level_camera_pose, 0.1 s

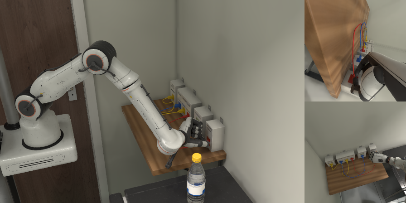R 208 892 1266, 85 45 26, -29 0 96, 0, tips 22 53 155, 26 79 157, 10 63 89, -15 60 80, -31 59 73. Base. Camera 936, -2 47 88, 100 4 0
R552723567585545526471500596000t500500500i500500500m500500500r500500500l500500500 B500500500

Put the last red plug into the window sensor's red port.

R552724566585545526470500596000t502509496i502491496l501500500
